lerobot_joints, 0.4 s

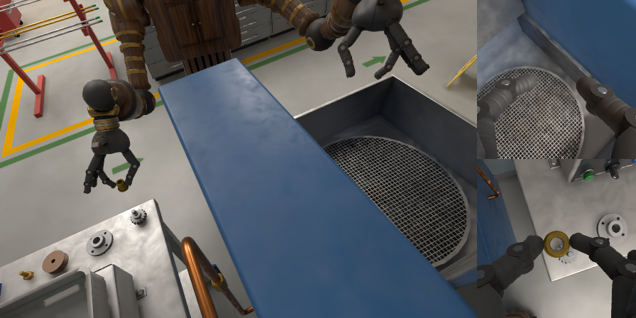R joints 36 5 100 -2 -102 84, 694 -298 365, 55 -13 -82, 1 -99 16, 23, tips 0 -21 145, 23 78 145, 0 20 146, -23 78 145. L joints 61 26 85 -134 106 -114, 722 339 569, 60 -34 -72, -55 -83 -6, 37, tips 0 28 145, 23 -99 133, 0 -27 146, -23 -101 131. Torso joints 935. Camera 1164 28 919, -63 1 -78, 18 97 -14
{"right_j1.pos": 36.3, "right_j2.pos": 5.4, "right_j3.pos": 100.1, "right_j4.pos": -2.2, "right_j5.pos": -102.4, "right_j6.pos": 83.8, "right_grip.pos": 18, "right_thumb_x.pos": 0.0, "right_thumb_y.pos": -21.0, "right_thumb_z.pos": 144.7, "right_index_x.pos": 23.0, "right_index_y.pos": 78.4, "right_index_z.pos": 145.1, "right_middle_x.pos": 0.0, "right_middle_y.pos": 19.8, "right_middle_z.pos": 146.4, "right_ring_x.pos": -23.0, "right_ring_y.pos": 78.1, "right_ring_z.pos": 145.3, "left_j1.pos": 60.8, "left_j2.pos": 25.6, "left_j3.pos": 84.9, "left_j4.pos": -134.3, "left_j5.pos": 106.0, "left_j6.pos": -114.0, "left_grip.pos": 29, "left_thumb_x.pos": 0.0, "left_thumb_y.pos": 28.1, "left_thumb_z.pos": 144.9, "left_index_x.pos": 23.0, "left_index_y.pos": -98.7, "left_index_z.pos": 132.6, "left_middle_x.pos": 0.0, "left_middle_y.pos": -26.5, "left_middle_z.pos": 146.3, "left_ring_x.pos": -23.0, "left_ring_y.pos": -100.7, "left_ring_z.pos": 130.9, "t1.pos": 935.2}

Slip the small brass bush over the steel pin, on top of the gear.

{"right_j1.pos": 27.4, "right_j2.pos": 5.5, "right_j3.pos": 98.1, "right_j4.pos": -11.2, "right_j5.pos": -94.4, "right_j6.pos": 93.3, "right_grip.pos": 7, "right_thumb_x.pos": 0.0, "right_thumb_y.pos": -11.3, "right_thumb_z.pos": 141.8, "right_index_x.pos": 23.0, "right_index_y.pos": 78.0, "right_index_z.pos": 145.3, "right_middle_x.pos": 0.0, "right_middle_y.pos": 5.9, "right_middle_z.pos": 142.2, "right_ring_x.pos": -23.0, "right_ring_y.pos": 78.0, "right_ring_z.pos": 145.4, "left_j1.pos": 60.7, "left_j2.pos": 25.6, "left_j3.pos": 84.9, "left_j4.pos": -134.3, "left_j5.pos": 105.9, "left_j6.pos": -114.0, "left_grip.pos": 30, "left_thumb_x.pos": 0.0, "left_thumb_y.pos": 28.1, "left_thumb_z.pos": 144.8, "left_index_x.pos": 23.0, "left_index_y.pos": -102.2, "left_index_z.pos": 129.2, "left_middle_x.pos": 0.0, "left_middle_y.pos": -26.3, "left_middle_z.pos": 146.2, "left_ring_x.pos": -23.0, "left_ring_y.pos": -103.3, "left_ring_z.pos": 128.5, "t1.pos": 935.2}
